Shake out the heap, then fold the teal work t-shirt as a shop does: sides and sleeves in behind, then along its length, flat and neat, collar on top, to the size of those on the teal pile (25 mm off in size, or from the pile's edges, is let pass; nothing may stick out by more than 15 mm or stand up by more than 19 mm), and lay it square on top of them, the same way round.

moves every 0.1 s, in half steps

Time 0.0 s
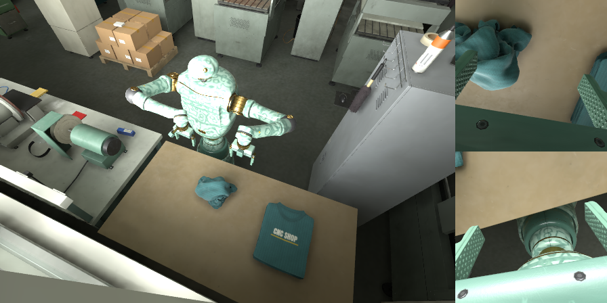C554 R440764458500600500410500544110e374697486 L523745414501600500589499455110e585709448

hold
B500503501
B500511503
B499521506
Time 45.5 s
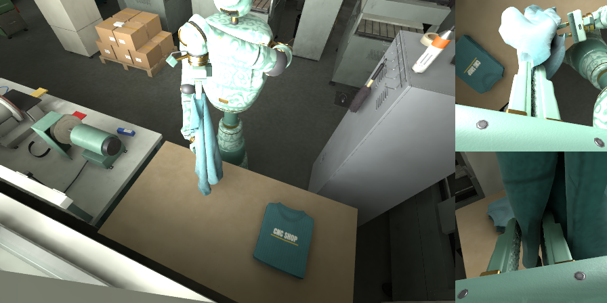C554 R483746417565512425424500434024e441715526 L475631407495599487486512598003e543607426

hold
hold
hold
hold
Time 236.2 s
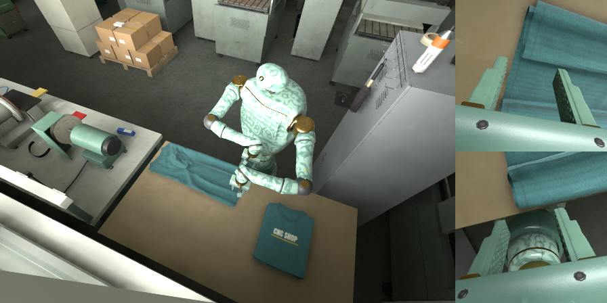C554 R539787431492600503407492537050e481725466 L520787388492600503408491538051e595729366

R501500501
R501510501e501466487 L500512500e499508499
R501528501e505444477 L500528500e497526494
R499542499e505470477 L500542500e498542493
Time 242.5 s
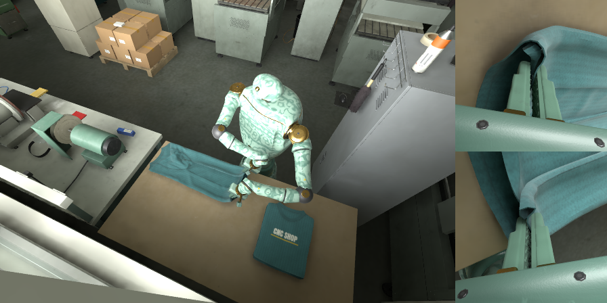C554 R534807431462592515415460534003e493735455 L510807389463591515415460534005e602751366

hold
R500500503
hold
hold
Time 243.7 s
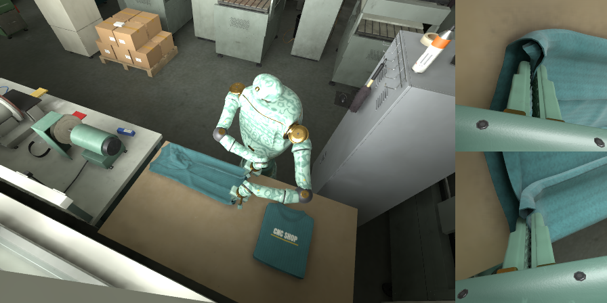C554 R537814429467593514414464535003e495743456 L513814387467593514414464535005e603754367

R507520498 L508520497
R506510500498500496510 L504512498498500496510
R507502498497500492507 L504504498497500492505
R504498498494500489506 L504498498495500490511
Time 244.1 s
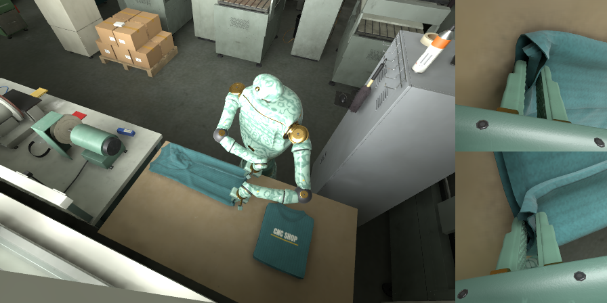C554 R538817429470595512412468535010e494746457 L514818387470595512412468536010e602754367

R504498498494500489500 L506494500494500489500
R506496500495500487512 L506494500495500487511
R504496498495500487500 L506494497495500487500
R504496498495500487510 L507496498495500487510
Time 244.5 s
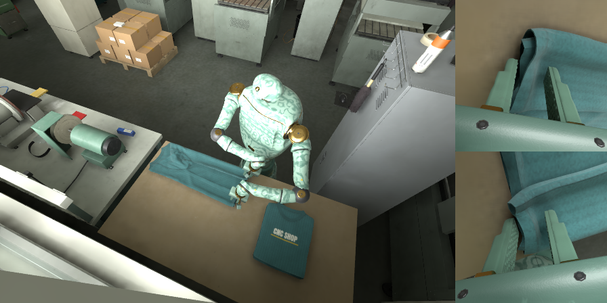C554 R539817428479597508410477536031e490747460 L516817386479597508410477536031e598753367

R506496500495500487500 L506496500495500487500
R506498500495500487510e481518518 L504496501495500487510
R504498498495500487500 L504496498494500486500
R504496498494500489500 L506496500495500487500
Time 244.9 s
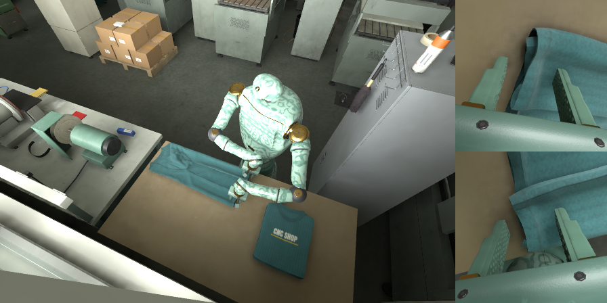C554 R540816428489599505408488537051e485751463 L517816386489599504408488537051e594751366

R504496498495500493500 L503496500498500493500
hold
R501500501
hold
hold
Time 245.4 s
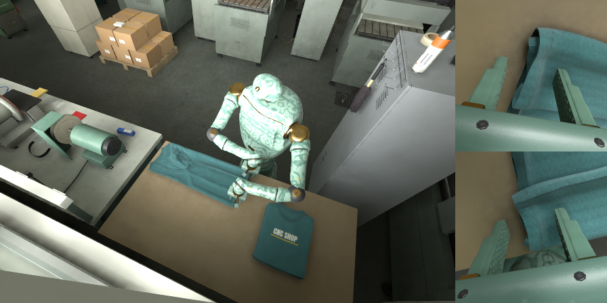C554 R541816428492600503408491537051e484751464 L517816385492600503408491537051e592750366

hold
R497500503500500500503 L496500502499500499503
R492502506500500500509 L490502505499500499510
R487506505 L487506505
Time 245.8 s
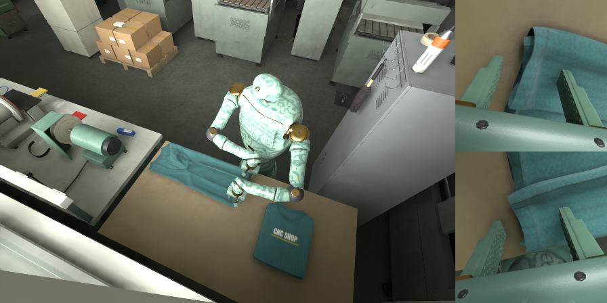C554 R539816428492600503408491537060e483751465 L516816386492600503408492537061e591751367

R487510505 L489510503
R493514505 L494514503
R499516501 L499516501
R501516501 L501516501
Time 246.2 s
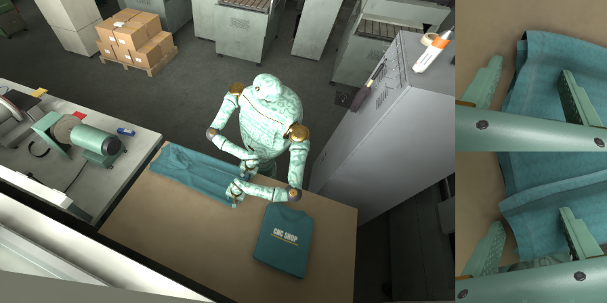C554 R538820429492600503408491537060e482753466 L515820386492600503408492537061e589752368

R501512501500500500494 L499512501500500500494
R499506501
R496506502501500501489 L496506502501500501495
R494506503 L494506503
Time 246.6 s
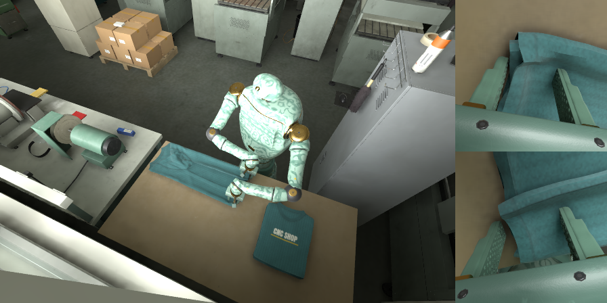C554 R538820429492600503408492537060e482754467 L514820387492600503408492537050e589753368

R492506503502500504482 L493506502502500504493
R490506505 L492506503
R489504503503500506493 L492506503502500504493
R487504505 L489506503503500506500
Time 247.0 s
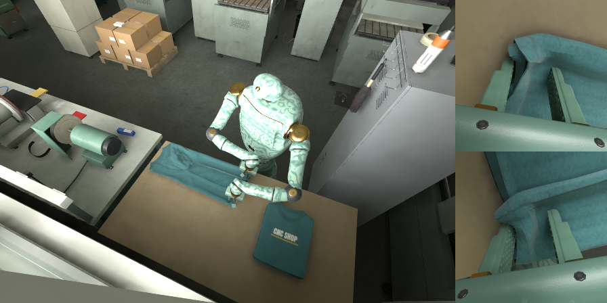C554 R538820429491599504408490537036e482754467 L513820387491599504408490537037e589753368

R487504505503500506494 L492506503503500506493
R487504505503500508500 L489506503502500507500
R490504502503500508493 L490506505502500507494
R489504503505500507500 L489506503503500508500
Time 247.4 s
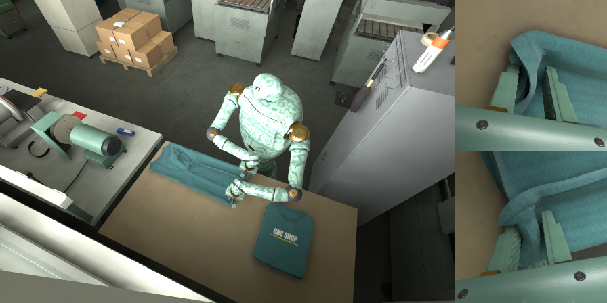C554 R536820430486599506408485537024e483752465 L512820387487599505408486537026e590754368

R489504503503500508494 L489506503505500510492
R489504503503500511500 L489506503505500513500
R490504502505500513493 L492506503505500513493
R489504503506500514500 L492506503505500513500
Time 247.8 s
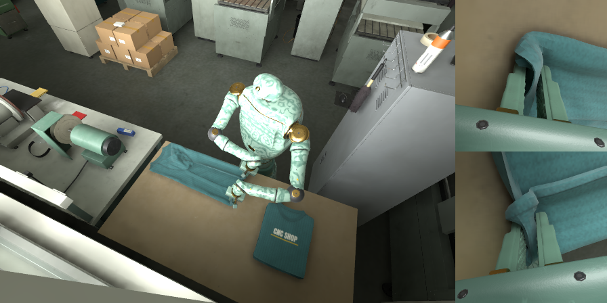C554 R535820430479597508410477537013e485750463 L511820388480598508410478537013e593755368

R489504503505500513495 L489506503505500513495
R487506505 L487508505
R489506503 L490508505502500504495
R487506505501500501500 L489508506
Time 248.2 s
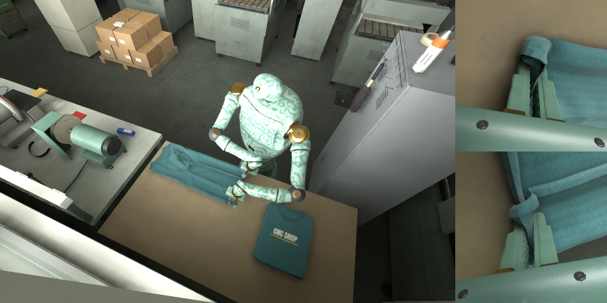C554 R534820431475596510411474536007e487749462 L510820388475596510411473536005e594756368

R487506505 L492508503
R489506503
hold
L494508503
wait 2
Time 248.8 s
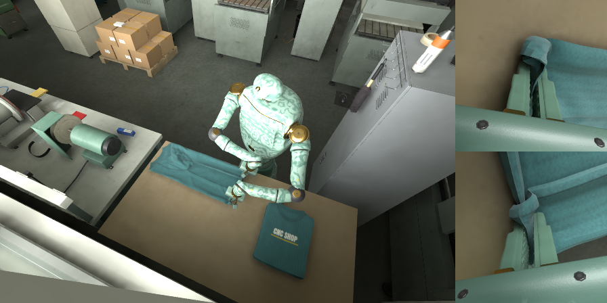C554 R533820431476596510411474536008e486749462 L509820388475596510411473536005e594756368

hold
R492500503502500504500 L494502503501500501500
R492492503503500506500 L493496505502500504500
R494480503503500506500e505486491 L493482505502500507500
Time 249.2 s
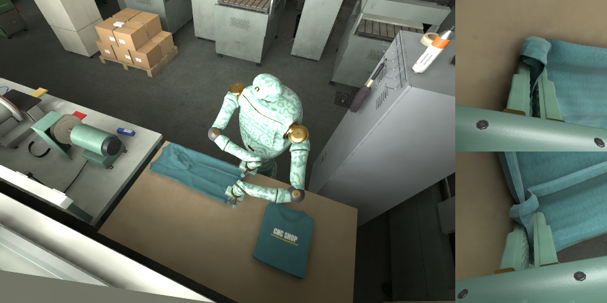C554 R532819431473596511411471536007e486748462 L508819389473596511411471536005e594756368

R497468503503500508500e505476488 L496468504503500508500
R496460504505500510500 L493462505503500508500
R492460506505500510500 L490460505503500508500
R486460509503500508500 L486458506503498508500
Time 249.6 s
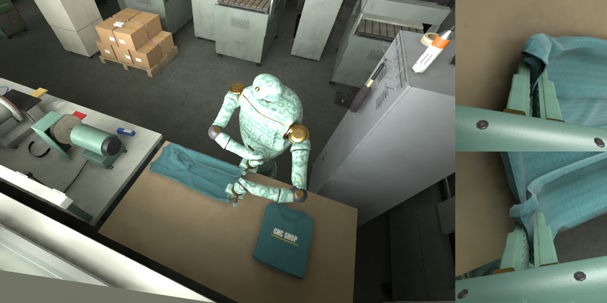C554 R530811432467593513413464535007e487741459 L507811390467594513413465535005e596754367

R483462509502500507500 L483460509505500507500
R481464509503500506500 L481464509503500506500
R481470509503500506500 L478470510503500506500
R485478508 L482478508502500504500
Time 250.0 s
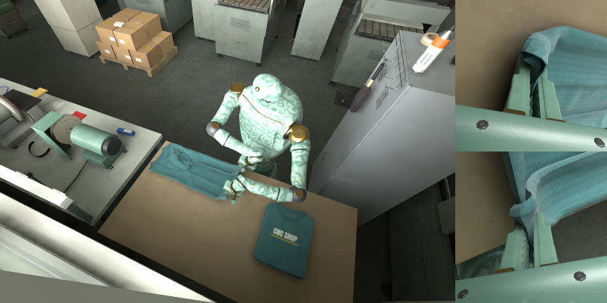C554 R526803434463592514415460534007e485732458 L502803392463592515415460534005e594752366

R492488506 L490488505500500503500
R497494503501500501500 L497494503
R499498501
hold
L500500500
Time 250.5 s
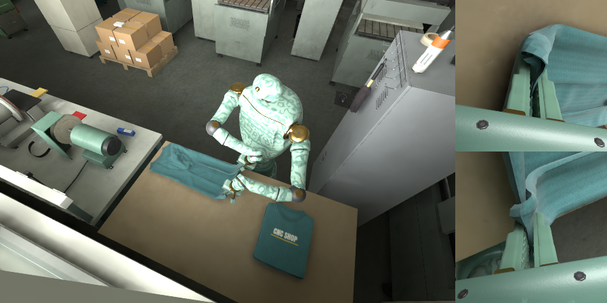C554 R525802435462591515415460534007e484731458 L502802392463592515415460534005e593751366

hold
R501498501
R497492503e494502503 L497494503
R493486505499500499500 L493486505499500499500
R486474509498500496500 L486476506498500496500
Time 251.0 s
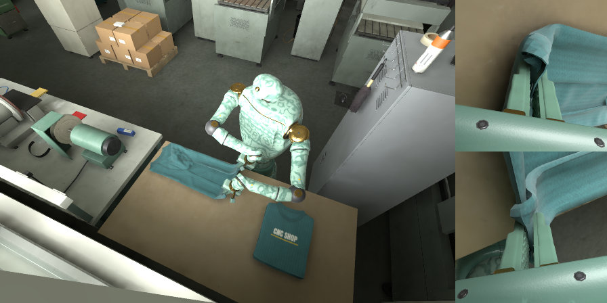C554 R525801435463592515415460534007e483730459 L501801392463592515415460534005e592751366

R479460511498500493500 L481464509498500493500
R472448513497500492500 L474456514497500492500
R468444517495500490500 L470450516497500492500
R467442518495502490500e447470541 L470448516497500489500
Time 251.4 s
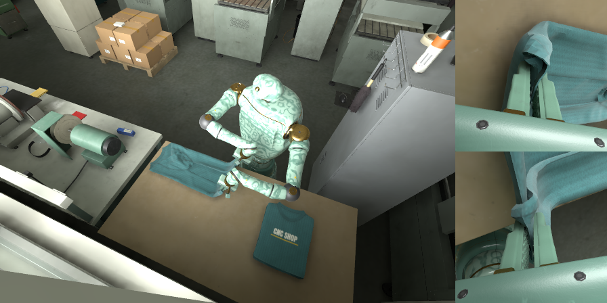C554 R519790438469594512412467535007e473723465 L496792395469594513413466535005e583745366

R465444517497502489500 L470450516497500489500
R464446519497500489500 L470452516495500487500
R464446519495500487500 L470452516494500486500
R464446519495500485500 L468450517494500486500
